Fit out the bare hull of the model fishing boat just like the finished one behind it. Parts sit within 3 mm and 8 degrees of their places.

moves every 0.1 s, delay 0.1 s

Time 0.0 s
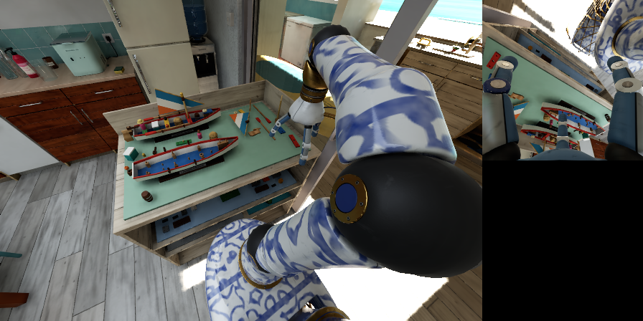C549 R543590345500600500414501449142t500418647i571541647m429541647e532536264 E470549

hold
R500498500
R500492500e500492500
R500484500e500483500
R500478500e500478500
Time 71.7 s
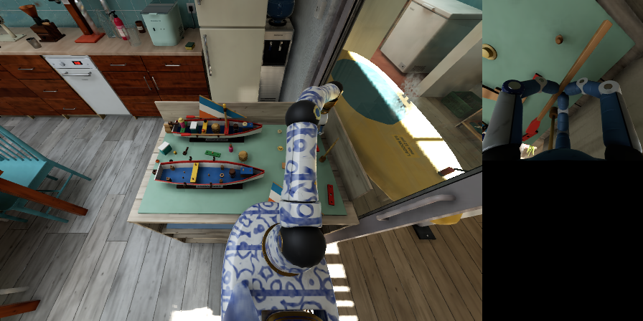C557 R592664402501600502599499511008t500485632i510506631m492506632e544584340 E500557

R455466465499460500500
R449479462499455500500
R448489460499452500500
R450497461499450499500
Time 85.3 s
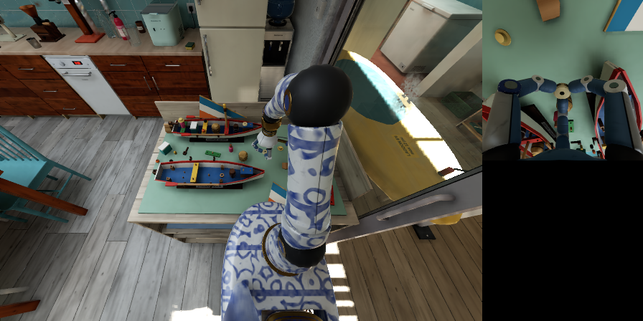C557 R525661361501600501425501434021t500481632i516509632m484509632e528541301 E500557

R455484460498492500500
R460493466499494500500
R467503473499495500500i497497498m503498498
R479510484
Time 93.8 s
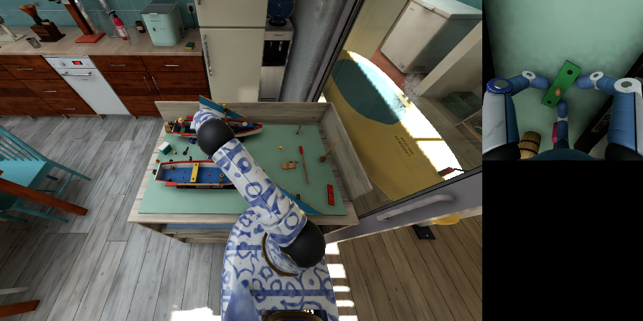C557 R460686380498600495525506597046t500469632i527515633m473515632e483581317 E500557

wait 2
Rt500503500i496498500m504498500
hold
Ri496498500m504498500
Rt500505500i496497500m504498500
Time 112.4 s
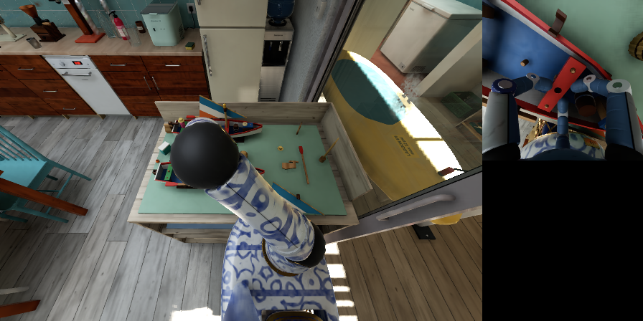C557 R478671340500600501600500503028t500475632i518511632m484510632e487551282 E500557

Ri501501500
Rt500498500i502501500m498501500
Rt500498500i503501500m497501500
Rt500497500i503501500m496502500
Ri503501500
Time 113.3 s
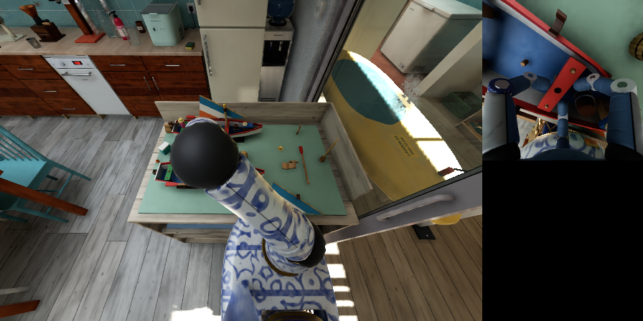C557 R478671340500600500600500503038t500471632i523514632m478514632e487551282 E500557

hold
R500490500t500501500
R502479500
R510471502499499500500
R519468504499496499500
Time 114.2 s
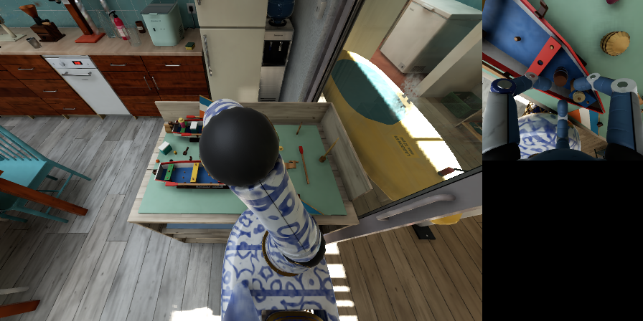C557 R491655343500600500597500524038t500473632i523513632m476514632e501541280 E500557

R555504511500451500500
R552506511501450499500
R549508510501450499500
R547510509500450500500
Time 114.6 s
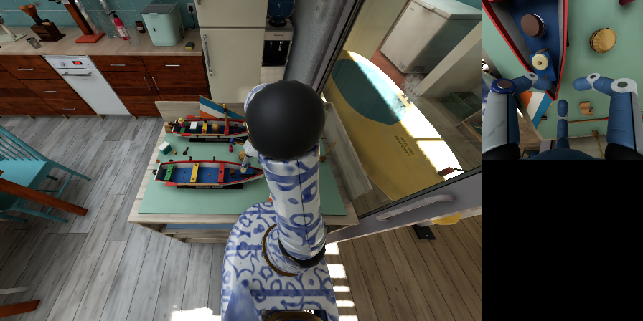C557 R515656348500600500559500581038t500473632i523513632m476514632e514539288 E500557

R546511510500450500500
R545511510501450500500
R545511509501450499500e519506520
R546511508500450499500e520507520
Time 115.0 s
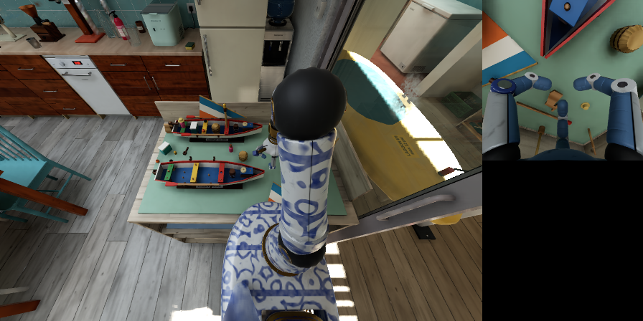C557 R535661352500600500490500599038t500473632i523513632m476514632e523540296 E500557

R548511509500450500500
R550512510500450500500
R553513511500451500500
R555514511501452500500
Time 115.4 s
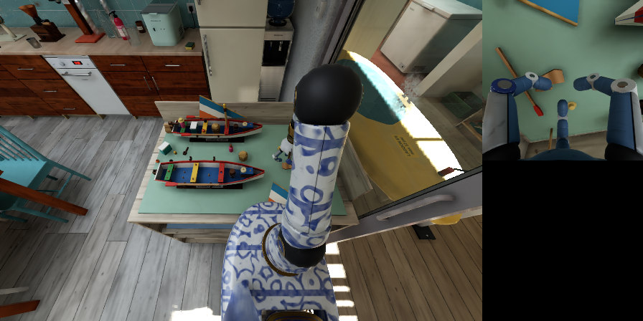C557 R555666356500600499425501567038t500473632i523513632m476514632e534543305 E500557

R554514510501458500500
R547514508500467499500
R531515506500480499500
R516515503501490499500
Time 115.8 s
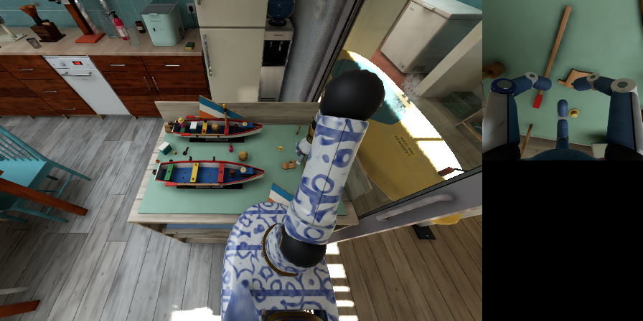C557 R577672361500600499401500512038t500473632i523513632m476514632e549549313 E500557

R507509501501496499500
hold
R500500500500500500500
hold
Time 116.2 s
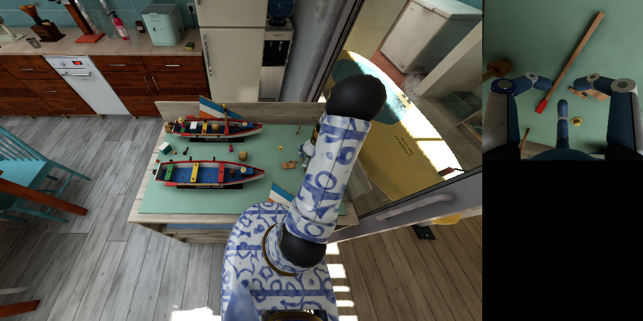C557 R581676361501600499400501502038t500473632i523513632m476514632e553552315 E500557

hold
hold
R500510499t500505500i496498500m504498500
R500520499
R500524499m504498500
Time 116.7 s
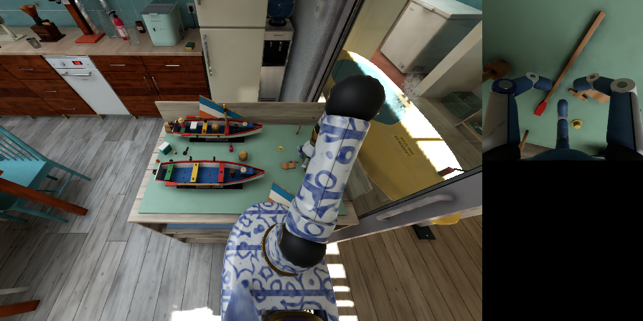C557 R581679361501600499400501502034t500475632i522513632m478513632e554553316 E500557

R499521499t500500499i498499499m502499499
R499513500t500499500i499499500m501499500
Rt500499500i499499500m502499500
Rt500502499i496498498m504497498
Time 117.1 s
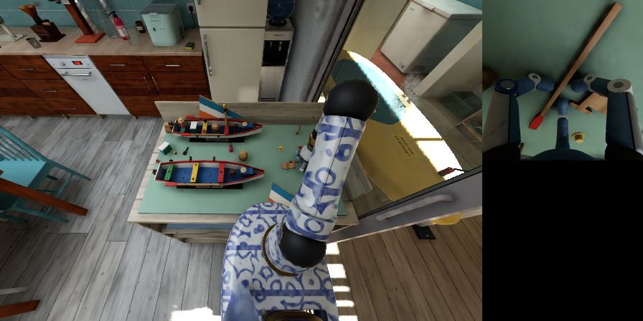C557 R581686361501600499400501502029t500477632i519511632m480511632e556558320 E500557

Rt500501500i499500500m501500500
Ri501500501m499500501
Rt500500501i502501502
R500501499
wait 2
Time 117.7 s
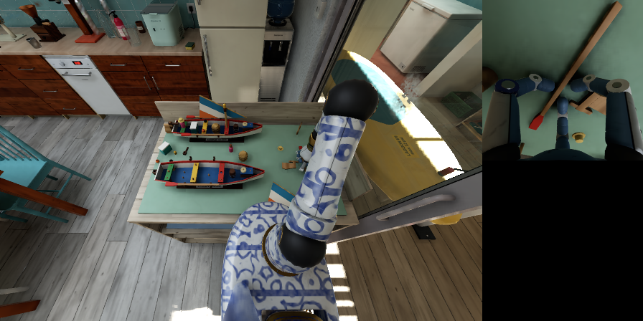C557 R581687361501600499400501502028t500478632i519511633m481511633e556558320 E500557

hold
Rt500505500i495497500m505498500
hold
Rt500505500
Rt500504500i495497500m505497500
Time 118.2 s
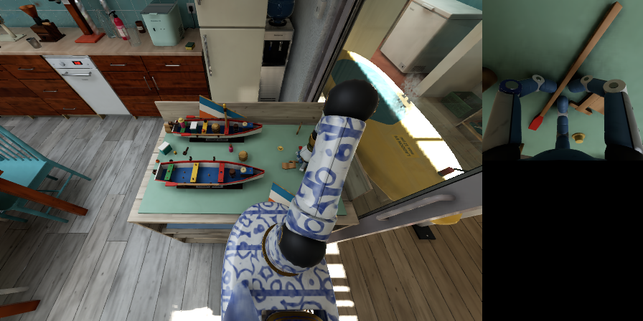C557 R581687361501600499400501502020t500482632i515509633m484509633e556558320 E500557

Rt500504500i495497500m504497500
Rt500504500m504497500
Rt500499500i495497500m505497500
Ri500500499m505497500
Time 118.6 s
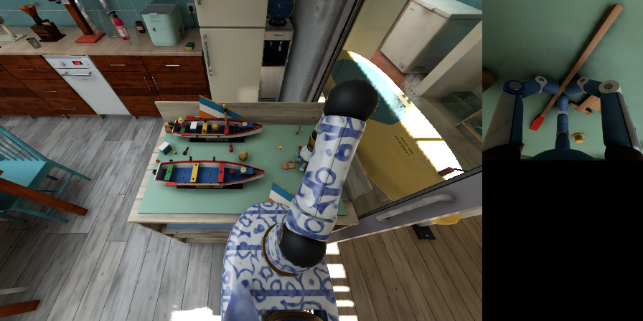C557 R581687361501600499400501502011t500485633i511507633m488507633e556558320 E500557

Rm505497499
R501501500m505497499
Rm505497499
R500501500t500503499i497498499m502498498
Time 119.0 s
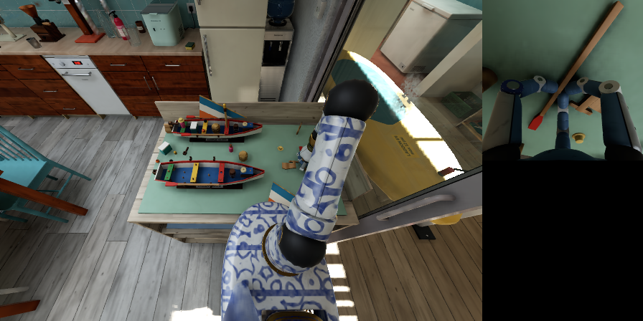C557 R581687361501600499400501502009t500483633i511507632m493505633e556558320 E500557

Rt500504498i496497498m502498497
hold
Rm502497498
hold
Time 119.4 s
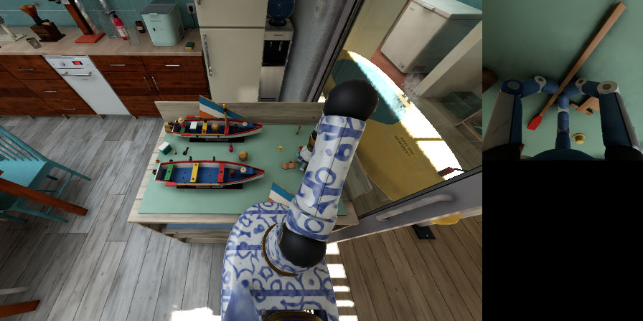C557 R581687361501600499400501502006t500484632i509505631m494505632e556558320 E500557

hold
R496492500
R490485501500498500500
R473482504501494500500
R456483508500490500500
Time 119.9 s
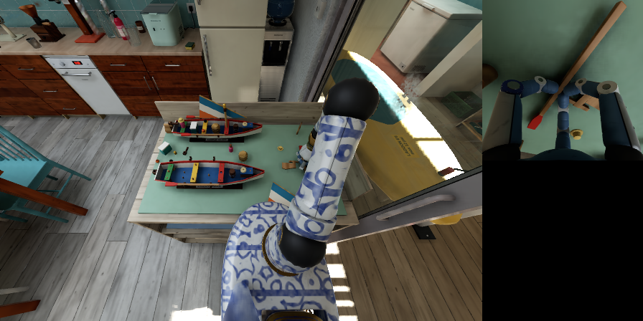C557 R579684361501600499400501501006t500484632i508505631m494505632e554556319 E500557

R443484509500485500500m501496498
R437485510500481500500
R435486509500479501500
R435487509500477501500e472494494
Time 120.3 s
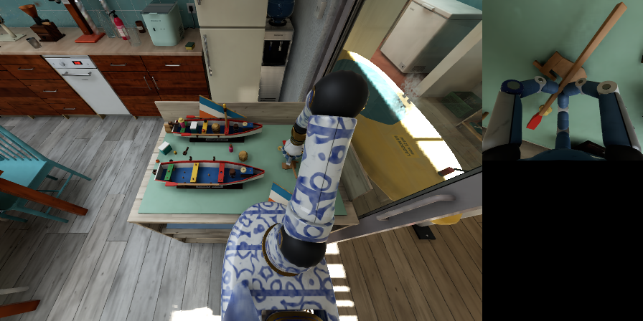C557 R557677365501600500402501481006t500484632i508505631m494504632e543550315 E500557

R435487507500475500500
R434486505500473500500
R434486503500473501500
R435486501500472501500
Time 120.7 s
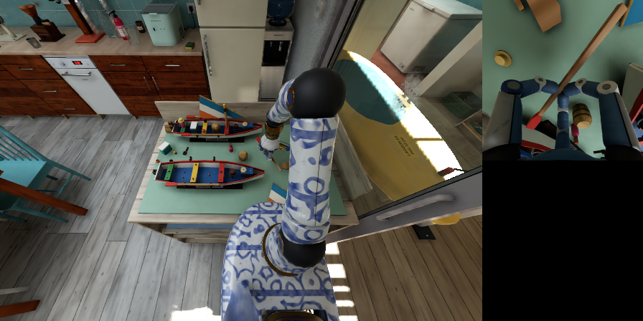C557 R529671367501600500415501447006t500484632i508505631m494504632e532548312 E500557

R435486498500472500500
R434486496500472500500
R434486493500473501500
R435486491500474501500e478503496
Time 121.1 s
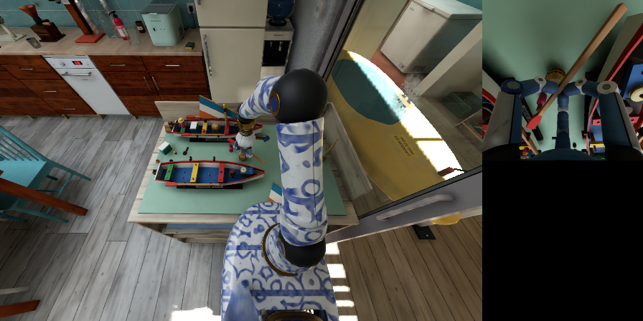C557 R501665367501600501444501417006t500484632i508505631m494504632e523548310 E500557

R436486489500475500500e476504496
R436487487500477500500e477506498
R436489486500479500500e477508500
R438491487500481501500e475511501
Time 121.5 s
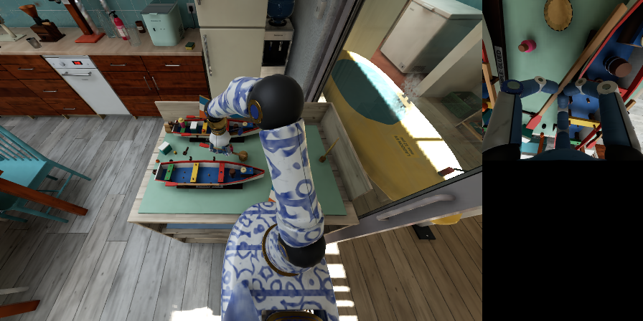C557 R473659362501600501478501402006t500484632i508505631m494504632e513549309 E500557

R445498488500485501500
R456506490500489500500
R473513494500494500500
R488515498
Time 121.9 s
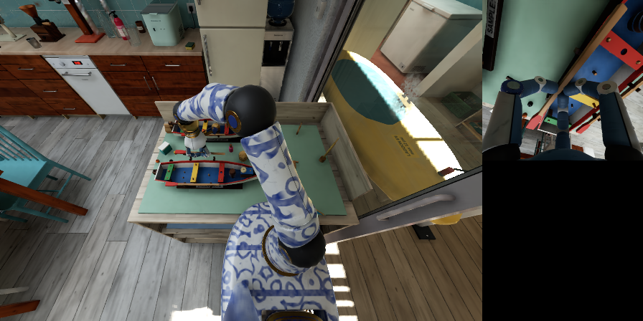C557 R450658357502600501501501400006t500484632i508505631m494504632e503555310 E500557

R497509500
R500503500
hold
R500500500500500501500
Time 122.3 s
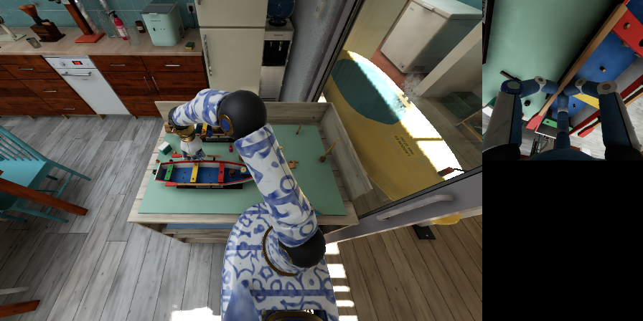C557 R446663356501600501503501400006t500484632i508505631m494504632e500558311 E500557

hold
hold
hold
R500500500501499500500i500497499m500497499
R500502499501498500500
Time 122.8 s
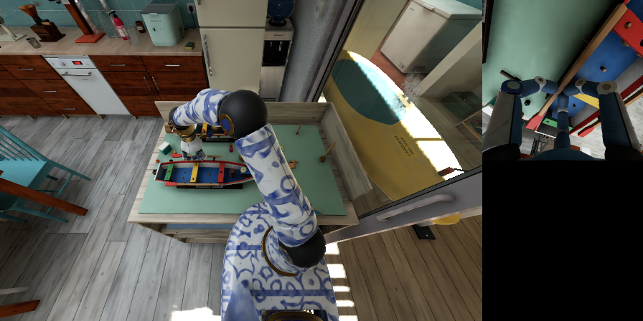C557 R446663356500600501503501400006t500484632i508505631m494504632e500558311 E500557

R500503499
R501505499
R501505500
R500505500
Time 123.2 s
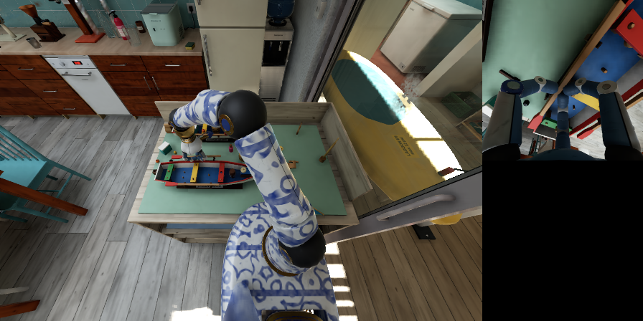C557 R446664356500600502505502400006t500484632i509505631m494504632e500558311 E500557

R500505500
R500505500
R500505500
R500506500
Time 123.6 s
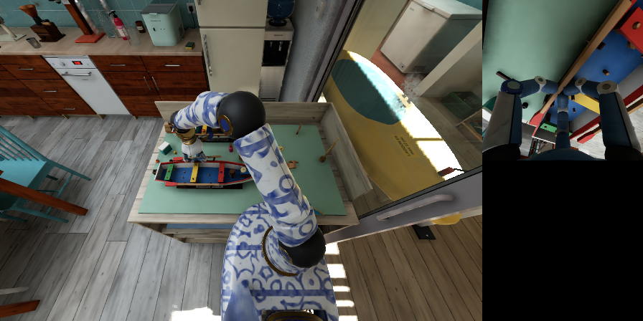C557 R446666356500600502505502400006t500484632i509505631m494504632e500559312 E500557

R500500500
hold
hold
hold
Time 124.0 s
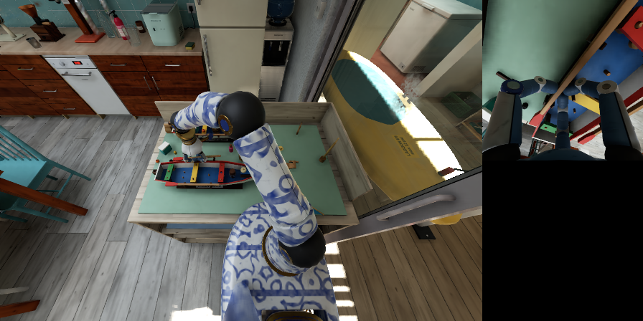C557 R446667356500600502505502400006t500484633i509504631m494504632e499559312 E500557

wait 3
Rt500502499i500499500m500499500
Rt500499500i501500500m499500500
hold
Rt500498500i502501500m498501500
Rt500498500i502501500m498501500
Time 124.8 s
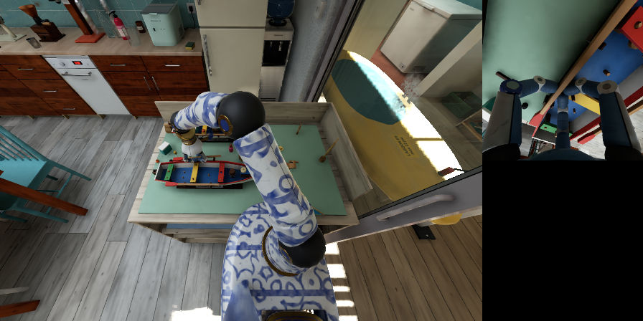C557 R446667356500600502505502400008t500483633i509505631m493505632e499559312 E500557

Rt500497500i504502500m496502500
Rt500497500
Rt500499499i504503500m493504500
Rt500502499i503502501
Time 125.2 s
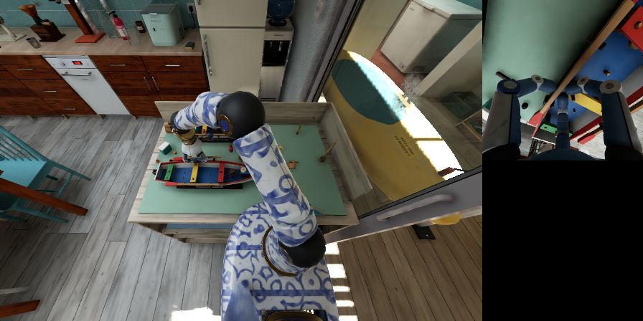C557 R446667356500600502505502400015t500480633i512506631m490506632e499559312 E500557

hold
Rt500502500i502501501
hold
hold
R501492500
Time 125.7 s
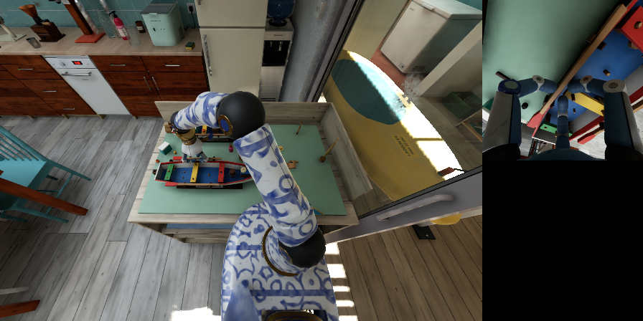C557 R446667356500600502505502400020t500482632i515509632m485509632e499559312 E500557

R501484500
R500482500
R500485500
R500491500
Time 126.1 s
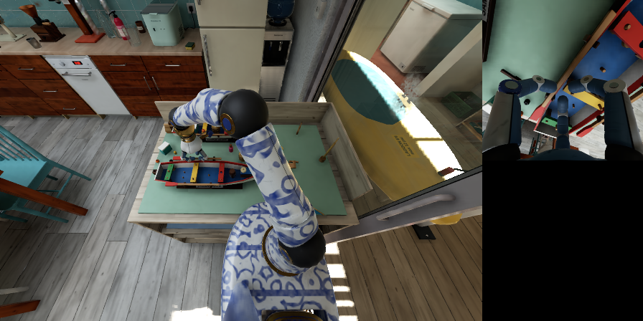C557 R446662356500600502505502400020t500482632i516509632m484509632e501557311 E500557

hold
hold
hold
Rt500497503i502502503m497501503
Rt500484511i514508511m486508511
